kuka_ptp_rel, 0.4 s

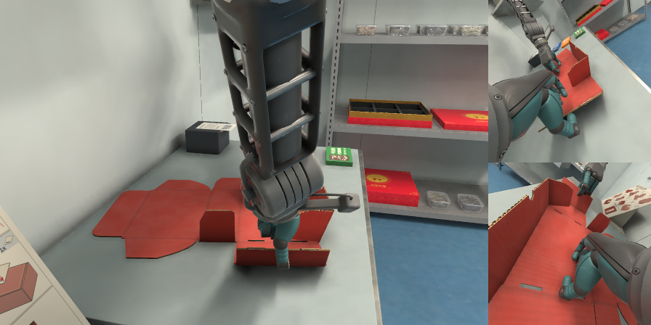R joints 5 37 -94 86 -30 -15 45, 76 -68 856, 0 1 -100, 24 97 1, 25, tips 17 19 106, 16 74 107, 6 44 74, -10 40 66. L joints 23 58 -115 95 43 11 -33, 58 215 907, 1 -11 -99, 1 99 -11, 26, tips 16 -19 106, 16 -76 108, 6 -44 75, -10 -40 66. Torso joints 709. Base. Camera 106 734 1254, 2 -94 -35, -100 -2 0

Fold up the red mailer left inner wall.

R: PTP_REL {A1 -0.03, A2 -0.03, A3 0.03, A4 -0.05, A5 -0.03, A6 0.03, A7 0.01}
R: GRIP(30.3)
L: PTP_REL {A1 2.03, A2 -5.63, A3 -6.20, A4 -11.24, A5 -0.52, A6 8.12, A7 4.58}
L: GRIP(27.4)
L: SET_thumb({thumb_x 0.1, thumb_y 0.9, thumb_z 1.0})
